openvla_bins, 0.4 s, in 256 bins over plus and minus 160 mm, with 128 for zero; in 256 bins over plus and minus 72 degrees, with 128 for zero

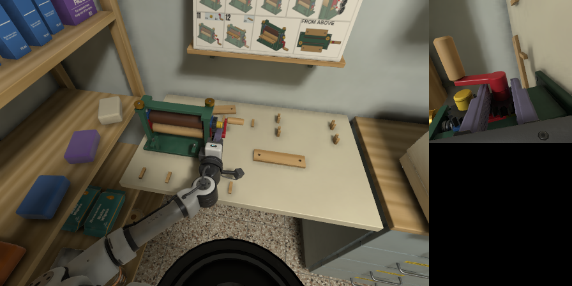R 16 -25 713, 18 -69 71, -2 72 70, 28. Base. Head 10 50. Camera 605, 0 -65 -76

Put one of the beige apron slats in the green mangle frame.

125 144 112 128 128 128 64 128 128 128 128 128
